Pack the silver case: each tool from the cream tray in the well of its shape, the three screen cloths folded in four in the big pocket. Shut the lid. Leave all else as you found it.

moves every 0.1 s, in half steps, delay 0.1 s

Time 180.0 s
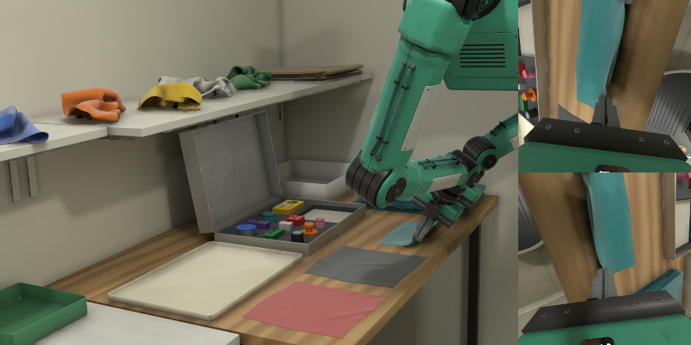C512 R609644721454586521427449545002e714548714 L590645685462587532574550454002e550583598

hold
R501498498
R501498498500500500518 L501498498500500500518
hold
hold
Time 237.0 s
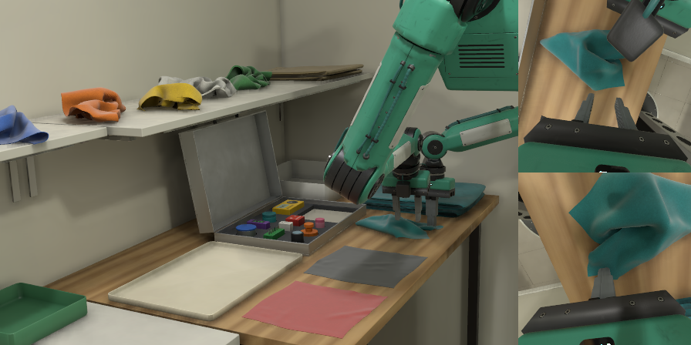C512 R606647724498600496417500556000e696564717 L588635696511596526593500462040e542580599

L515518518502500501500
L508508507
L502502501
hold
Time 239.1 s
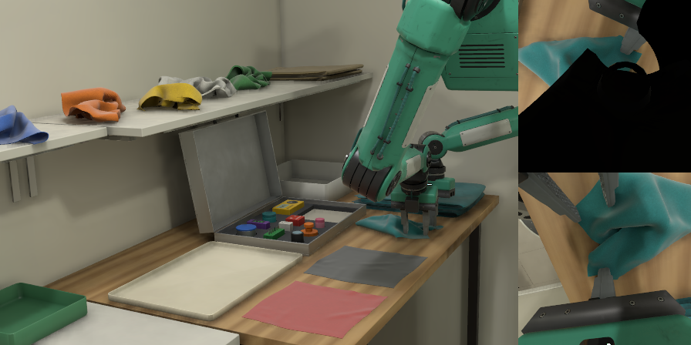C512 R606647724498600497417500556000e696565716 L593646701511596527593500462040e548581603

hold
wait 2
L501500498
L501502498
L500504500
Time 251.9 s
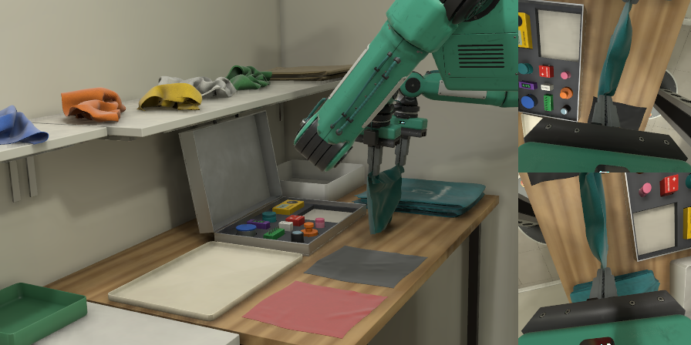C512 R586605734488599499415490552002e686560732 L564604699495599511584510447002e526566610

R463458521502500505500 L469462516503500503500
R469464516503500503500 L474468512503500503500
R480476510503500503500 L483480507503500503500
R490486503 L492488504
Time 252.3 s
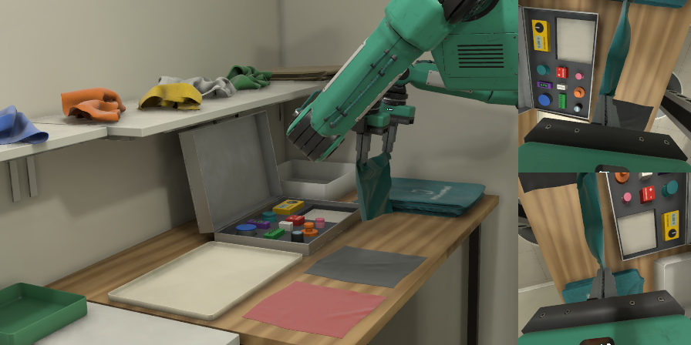C512 R578597739485599501416487552002e679561737 L557597703492599513584513448002e522562613

R498494499
hold
R501498498
hold
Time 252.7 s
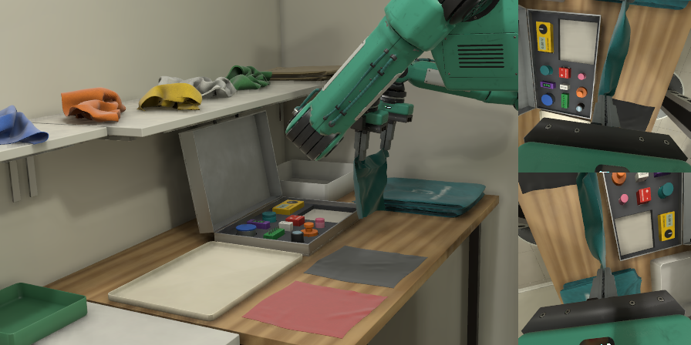C512 R578596740484599501416486552002e678561738 L557596704492599513584514448002e522561614

hold
hold
hold
hold
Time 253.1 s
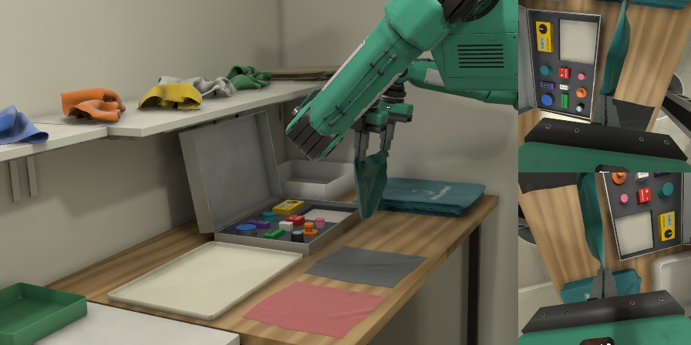C512 R578596740484599501416486552002e677561738 L557596704492599513584514448002e522561614

hold
hold
hold
hold
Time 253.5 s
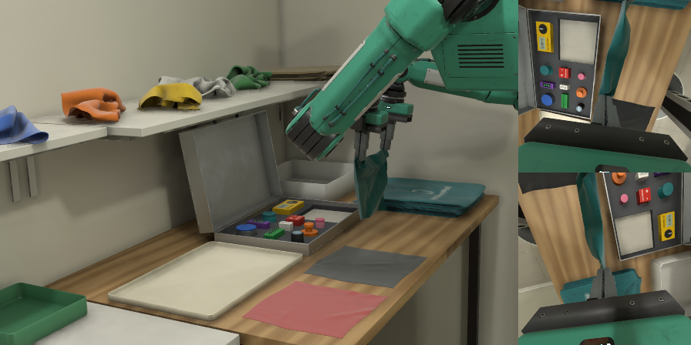C512 R578596740484599501416486552002e677561738 L557596704492599513584514448002e522561614

R501502498 L499502497
R501508498 L499508497
R501520498 L501522496
R501534496 L503534497
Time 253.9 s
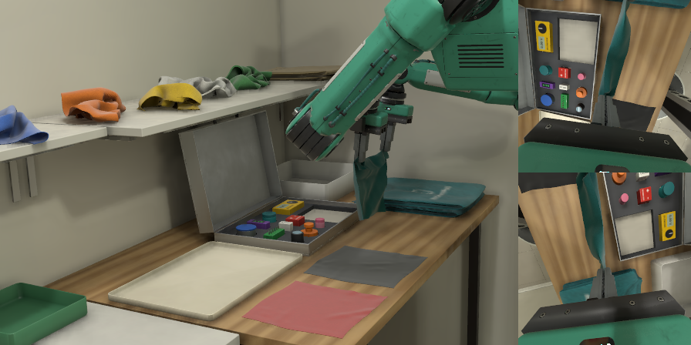C512 R578598740484599501416486552002e678561738 L557598704492599513584514448002e522561614

R505542493e509514480 L505544493
R512544489501502503500 L510546491
R520540486 L518542485501500503500
R528536480503500503500 L528536480503500503500
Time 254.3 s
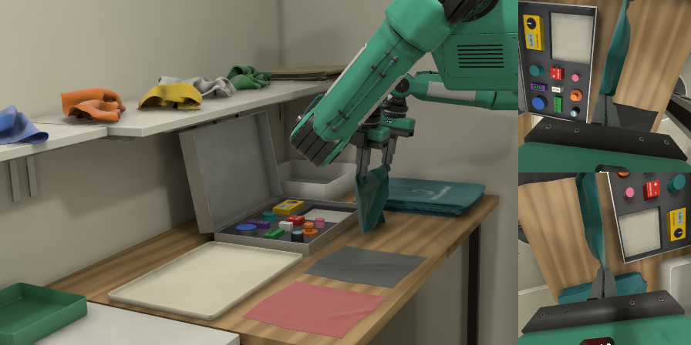C512 R579607739484599501416485553002e680563734 L558608703492599513584514448002e524564611

R533534478 L533534478503500503500
R536534477503500503500 L536536477503500503500
R536532477 L534534476
R534532476501500503500 L534534476501502503500e512512491
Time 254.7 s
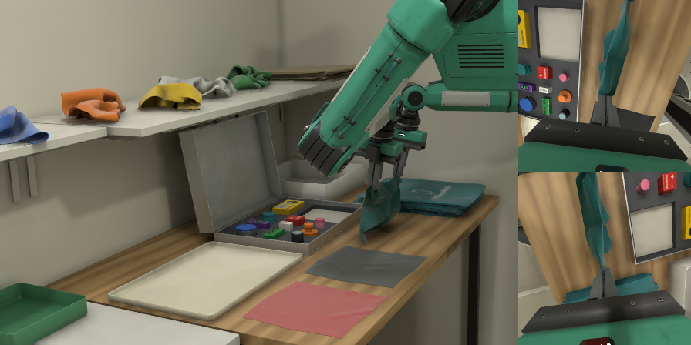C512 R586615734482598503416483552002e688561729 L565616698489598515584517448002e527568608

R534532476503500503500 L534534476501502504500
R534534476503500503500e537494468 L533534478503500503500
R533532478503500503500e534494470 L536534477
R533530478501500503500e531492473 L534532476501500503500
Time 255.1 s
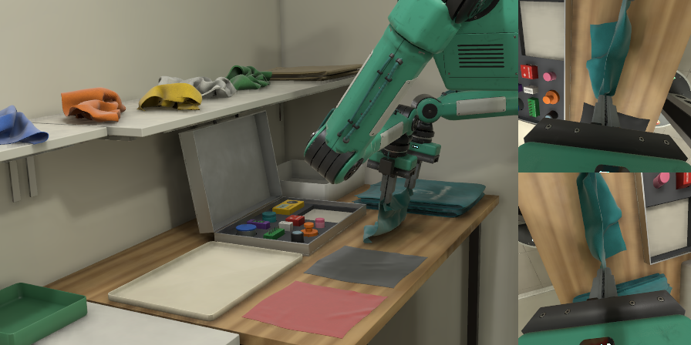C512 R593623730480598505417480552002e696559724 L573623694487598516583519448002e530572606

R531530477e528492476 L531532477
R531528479e524492479 L528530480
R529528478502500501500e523492483 L528528480
R528526480e521492482 L529526478
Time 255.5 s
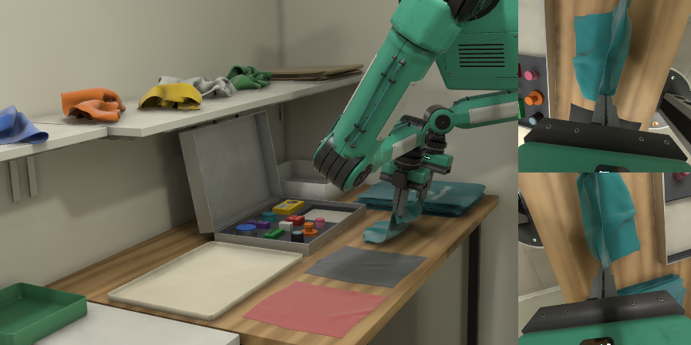C512 R600629726479598505417479552002e702558718 L579630689486598517583520448002e534575603

R529526478 L528526480
R528526480 L528528480
R528526480 L530526481502500501500
R528524480 L530526481
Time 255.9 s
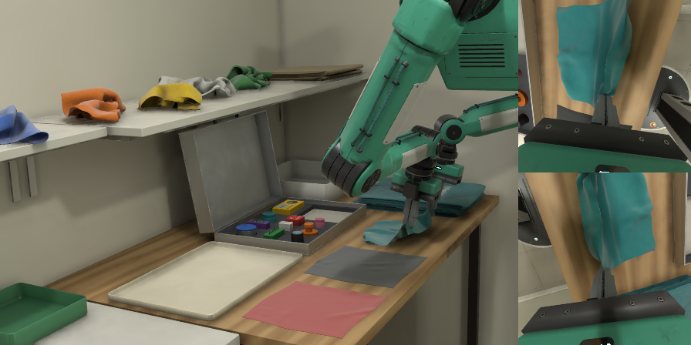C512 R607636721479598505417479552002e708556713 L586637685486598517583521448002e539578600

R528524480 L528526480500500500500
R525526483499502497500 L523526483499500497500
R515524488496500494500 L515524486496500494500
R506520494493500491500 L506522494494500492500
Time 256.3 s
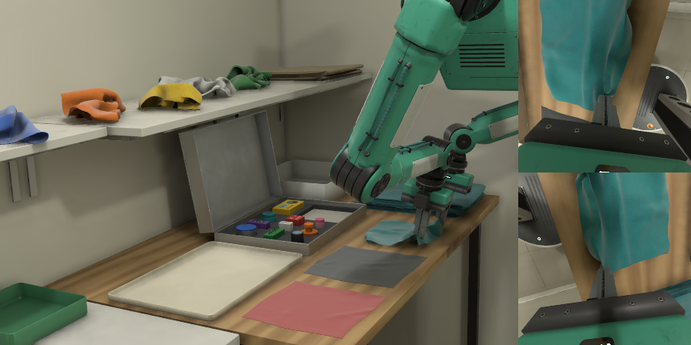C512 R611641718480598504417481552002e710555711 L591642682487598516583519448002e542580599

R501516498493500489500 L500516500493500489500
R498512499493500489500 L498514499494500487500
R498508499494500492500 L498508499496500492500
R501504498498500495500 L499504497497500497500
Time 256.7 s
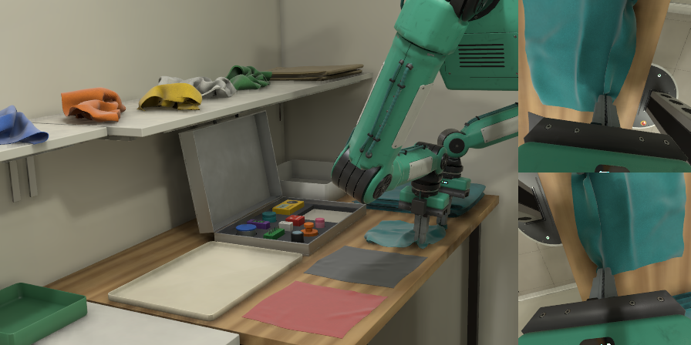C512 R611645718488599499416490553002e705558714 L591646682495599511584510447002e543581598

R501500498
hold
hold
R501498498500500500538 L501498498500500500538
hold
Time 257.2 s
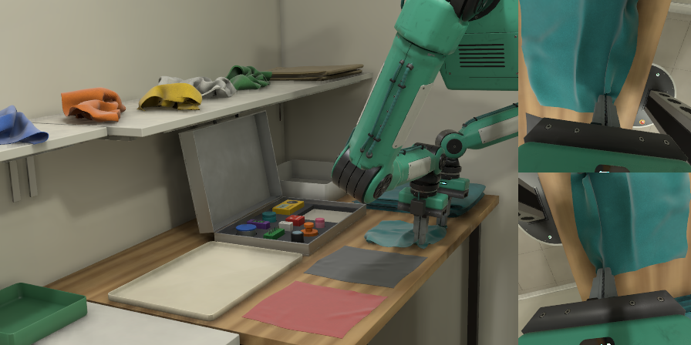C512 R611645718489599499416491553002e705558714 L591646682496599510585509447002e543581599

hold
hold
hold
R501496498
R501494498 L501494498
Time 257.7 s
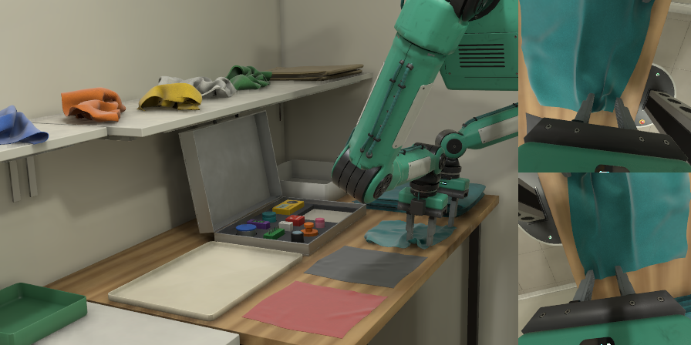C512 R611645718489599498416491553040e705558714 L591646682496599510585509447040e543581599

R501486498 L501486498501500498500
R501480498499500497500e501498503 L501480498499500497500
R501474498 L501476498499500497500
R496472499497500497500 L498472499499500496500
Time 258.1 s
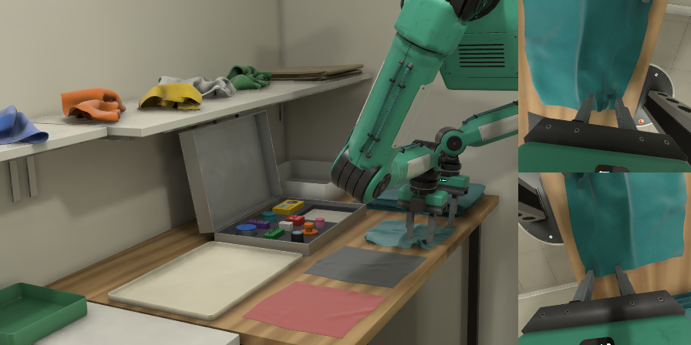C512 R611642719490599498416492553040e705557715 L591643682497599510585507447040e542580599

R488474504498500495500 L490474505498500495500
R476478513498500495500 L476478513497500497500
R465484521498500495500 L465484521497500497500
R457488525498498495500 L457488525498500495500
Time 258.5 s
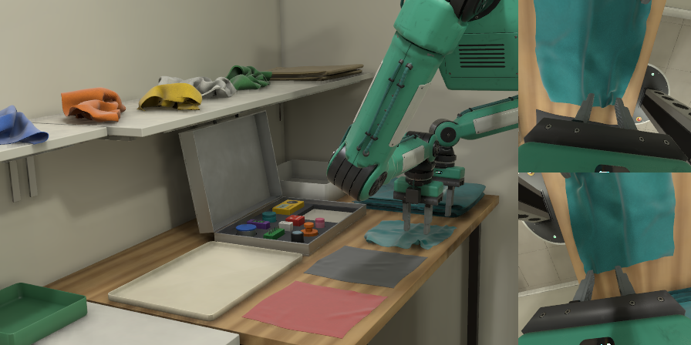C512 R609638720493600496416496553040e702558718 L588639684500600508585504447040e540579600

R458490523497498497500 L458490523498500495500
R463492521497500497500 L465490520
R477494511e475516504 L479492512499500497500e486488514
R490496505 L490496505
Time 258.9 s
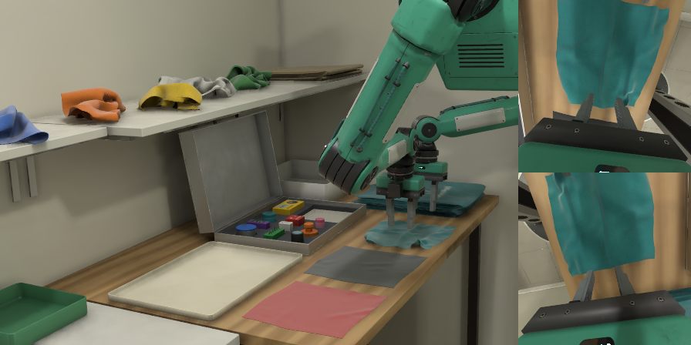C512 R600636726496600494415500553040e694562722 L580637689503600506585501447040e537576602

hold
hold
hold
R499500497500500500494 L499500497500500500494
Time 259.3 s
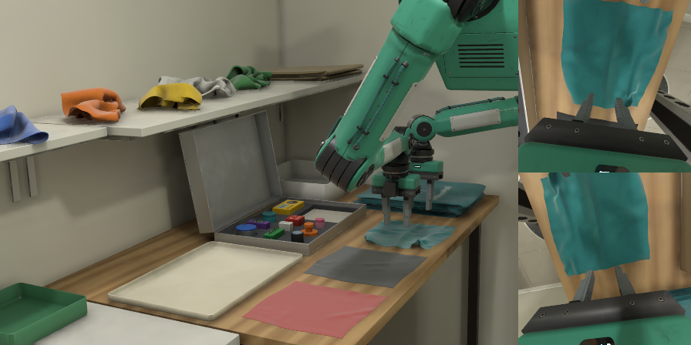C512 R599636727496600494415500553040e692564722 L578637690504600506585500447040e535575603

R499504496 L498506495
R496516492 L493516489
R493526489 L491526484
R491532488 L489532483
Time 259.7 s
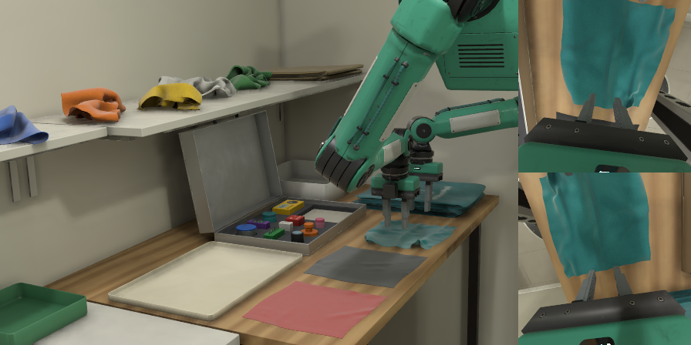C512 R598639726496600494415500553034e691565721 L577639689504600506585500447034e535576602

R493532491 L490532486
R496526494 L495526490
R499518497 L498520495
R501510498 L501512498
